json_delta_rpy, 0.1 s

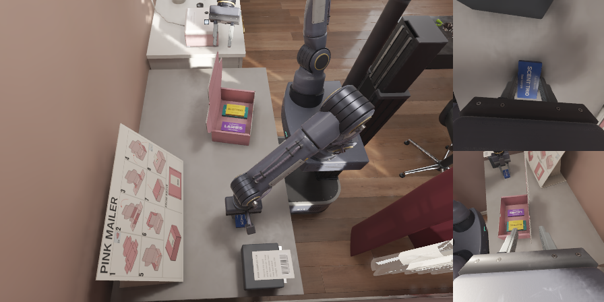R 461 -143 258, 13 70 -70, 98 -18 0, 44. L 415 443 15, 0 0 -100, 100 4 0, 44. Base. Camera 484 699 878, -3 -51 -86, -100 4 1

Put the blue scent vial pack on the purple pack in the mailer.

{"left": {"position": {"x": 0.8, "y": -0.3, "z": 22.8}, "grip": 0.34}}
